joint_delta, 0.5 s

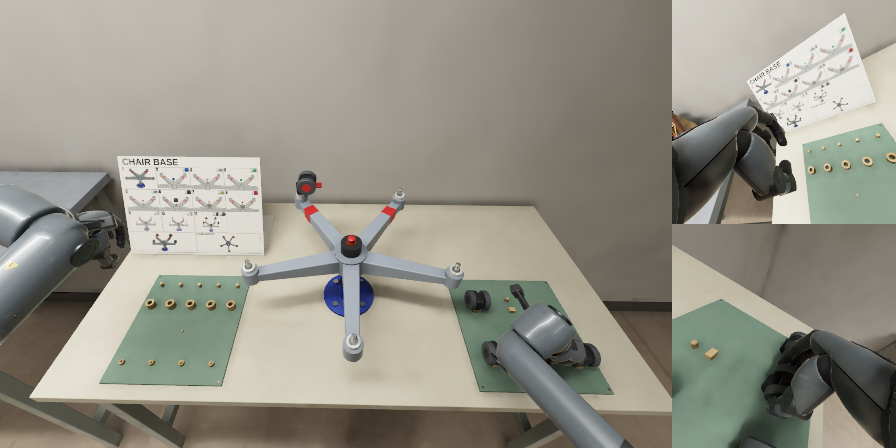R joints -24 39 -6 109 -3 -85 119, 354 -524 44, 18 -4 -98, -19 -98 0, 46, tips 17 14 124, 26 77 125, 6 76 125, -13 40 66. L joints 19 58 -17 112 38 -76 44, 602 348 261, 1 0 -100, -98 -17 -1, 10, tips 18 -28 108, 26 -65 109, 6 -43 75, -13 -41 67. Torso joints 683. Base. Head -10 43. Camera 132 -15 717, 72 -13 -68, -17 -98 0

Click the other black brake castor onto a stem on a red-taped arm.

R498500502504500498499482t504540489i498479495m500479493r500500495 L500500500500500500500501t500501500i500500500m500500500r500500499 B500500500
